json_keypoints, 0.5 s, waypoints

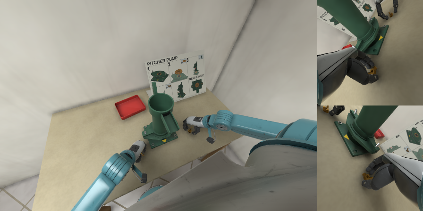R 325 -339 16, 0 0 -100, 93 36 0, 30, tips 15 24 124, 24 69 126, 6 69 125. L 330 -39 17, 0 0 -100, -75 67 -1, 30, tips 15 -24 124, 24 -69 125, 6 -69 125. Base. Head -28 50. Camera 132 -36 612, 57 -30 -77, -46 -89 0
{"right": {"points": [324.8, -338.7, 135.9, 301.1, -348.2, 16.0, 348.1, -330.3, 15.8], "thumb": [15.1, 23.8, 124.5], "index": [24.3, 68.8, 125.7], "middle": [6.3, 69.4, 125.2]}, "left": {"points": [329.3, -38.8, 136.6, 311.3, -22.9, 16.5, 348.2, -56.0, 16.8], "thumb": [15.2, -24.3, 124.4], "index": [23.9, -68.6, 125.1], "middle": [6.2, -69.2, 125.1]}, "base": [0.0, 0.0, 0.000], "head": [-0.482, 0.876]}

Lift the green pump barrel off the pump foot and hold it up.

{"right": {"points": [323.9, -338.3, 175.2, 300.1, -347.8, 55.3, 347.3, -329.8, 55.1], "thumb": [15.4, 23.6, 124.5], "index": [24.3, 68.7, 125.7], "middle": [6.4, 69.6, 125.1]}, "left": {"points": [337.9, -30.8, 183.2, 308.1, -17.4, 63.0, 358.4, -61.4, 64.2], "thumb": [15.1, -13.1, 124.4], "index": [23.9, -80.8, 125.1], "middle": [6.2, -80.3, 124.9]}, "base": [-0.1, 0.0, 0.000]}
